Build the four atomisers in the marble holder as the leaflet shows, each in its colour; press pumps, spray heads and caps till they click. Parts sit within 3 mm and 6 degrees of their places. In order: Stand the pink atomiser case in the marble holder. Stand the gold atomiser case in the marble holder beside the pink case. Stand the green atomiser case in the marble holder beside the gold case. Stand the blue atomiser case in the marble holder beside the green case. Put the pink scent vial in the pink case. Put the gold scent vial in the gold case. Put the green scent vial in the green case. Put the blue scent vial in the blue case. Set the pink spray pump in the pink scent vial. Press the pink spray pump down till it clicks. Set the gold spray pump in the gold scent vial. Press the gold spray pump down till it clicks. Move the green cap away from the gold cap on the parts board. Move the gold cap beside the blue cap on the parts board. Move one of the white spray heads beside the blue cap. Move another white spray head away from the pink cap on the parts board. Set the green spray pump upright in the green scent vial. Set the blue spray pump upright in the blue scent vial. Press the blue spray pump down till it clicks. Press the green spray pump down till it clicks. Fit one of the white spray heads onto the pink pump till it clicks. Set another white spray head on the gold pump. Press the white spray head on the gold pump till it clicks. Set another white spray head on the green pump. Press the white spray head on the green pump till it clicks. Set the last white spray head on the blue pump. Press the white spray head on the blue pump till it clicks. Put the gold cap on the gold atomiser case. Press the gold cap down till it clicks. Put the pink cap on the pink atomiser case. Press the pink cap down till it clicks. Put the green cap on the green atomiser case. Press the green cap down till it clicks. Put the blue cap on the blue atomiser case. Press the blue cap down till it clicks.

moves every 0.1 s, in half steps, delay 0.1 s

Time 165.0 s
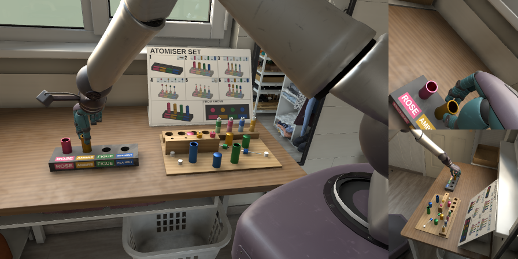C528 R430600412496600503448496585017t515530624i524562626m506562625r490543556l478542551e499489349

R503512499
R503510499
hold
hold
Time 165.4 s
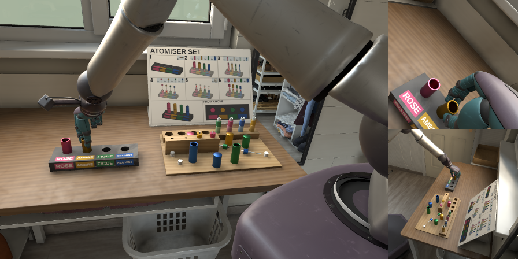C528 R430603412496600503448496585017t515530624i524562626m506562625r490543556l478542551e498491349

Rt502512497m500496499
Rt501505499i499497499m500498499
R503498499t500499500i500501500m500501500
Rt500497500i500503500m500503500
Rt500496500i500505500m500505500
Rt500490500i500512499m500511500r500499504l500499503
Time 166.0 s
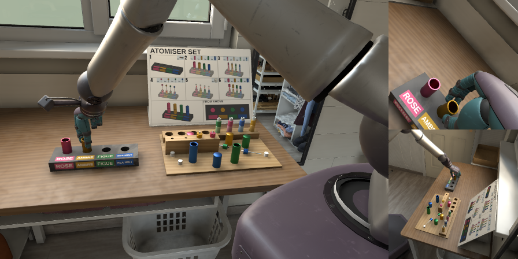C528 R430603412496600503448496585023t515527624i524565626m506565625r490543556l478542551e498491349

Rt500493500i500509500m500508500
Rt500496500r500498507l501498506
Ri499501500
Rr500500504l500500503
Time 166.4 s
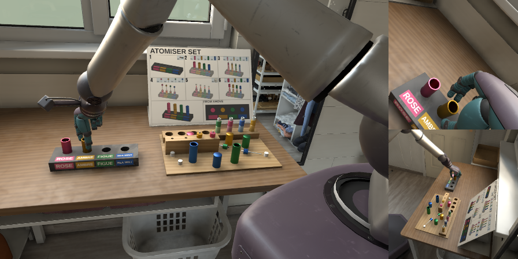C528 R430603412496600503448496585038t515520624i524573626m506573625r490541562l479539556e498491349

Rr500500502l500500502
Rr500500502l500500502
R503494499
R503480499r500500502
R504460500502498501500r500499501l500500501
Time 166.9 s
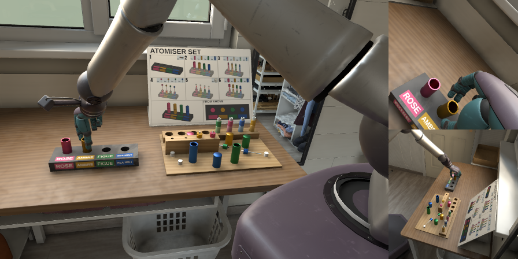C528 R430602412496600503448496585037t515520624i523573625m506573625r490541565l478539559e498490349

R522436501502490501500
R548418501500482500500
R580418502500474500500
R603432503500468500500
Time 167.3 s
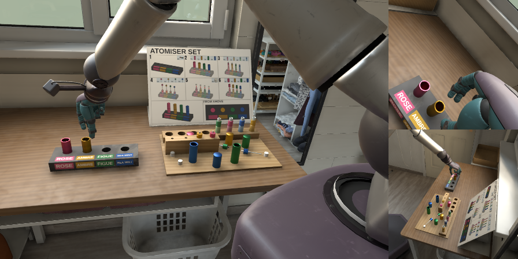C528 R437589413496600503441495580037t515520624i523573625m506573625r490540566l478539560e509478351

R619452502500464500500
R626466502498464499500
R626476502498464499500
R621482502500464500500
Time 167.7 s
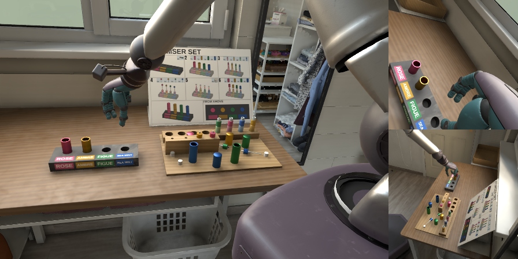C528 R458582414496600502425496565037t515520624i523573625m506573625r490540566l478539560e534468361

R618488504500462500500e697522584
R618490504500462500500e707546577
R620494504497462501500e715570563
R625496504499460502500
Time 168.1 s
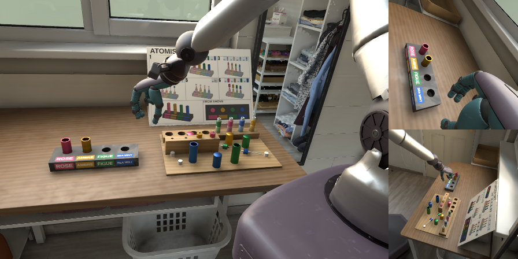C528 R479581414496600502411496546037t515520624i523573625m506573625r490540566l478539560e569473374

R629500504499458502500
R630500506499458502500
R631504505499458502500
R631510505500460500500
